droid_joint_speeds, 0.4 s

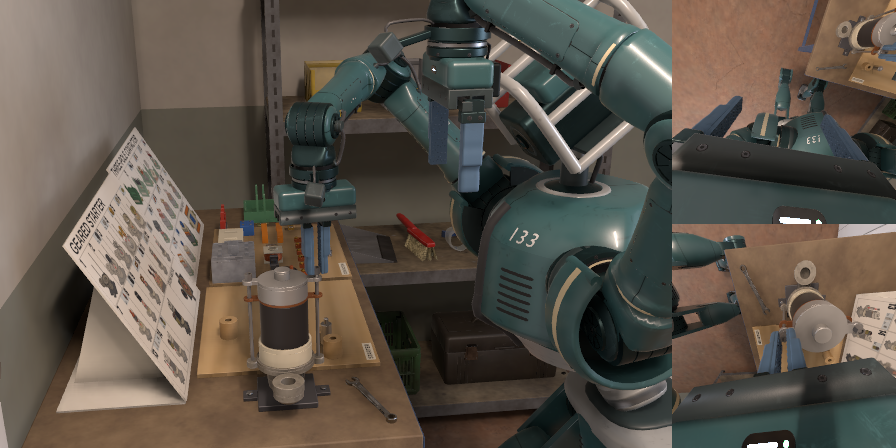R joints 141 20 -117 99 -44 81 146, 390 -57 213, -1 0 -100, 99 13 -1, 9. L joints 170 37 -117 93 -27 114 -125, 263 187 417, 0 0 -100, 0 -100 0, 110. Torso joints 257. Base. Camera 502 987 625, -13 -94 -32, -99 14 -1

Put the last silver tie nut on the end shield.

[-0.10, 0.05, 0.13, 0.01, -0.11, 0.07, -0.51, 0.78, 0.00, 0.00, 0.00, 0.00, 0.00, 0.00, 0.00, 0.00, 0.000, 0.000, 0.000, 0.000]
